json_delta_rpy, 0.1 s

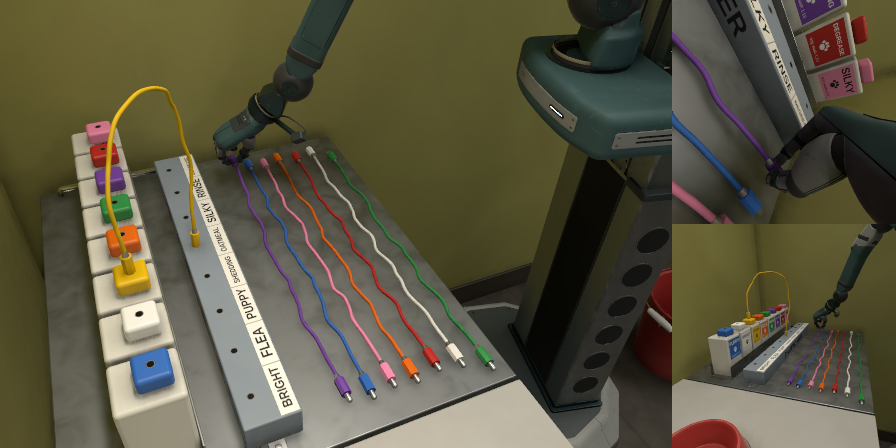R 672 -200 41, 9 -42 -90, 98 22 0, 2, tips 14 34 125, 16 59 126, 7 44 67. Base. Camera 636 862 726, -13 -76 -64, -99 16 1

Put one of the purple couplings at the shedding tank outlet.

{"arm": {"position": {"x": 0.5, "y": 5.7, "z": 10.9}, "rotation": {"roll": 1.3, "pitch": -1.3, "yaw": -1.5}, "grip": 0.00}}
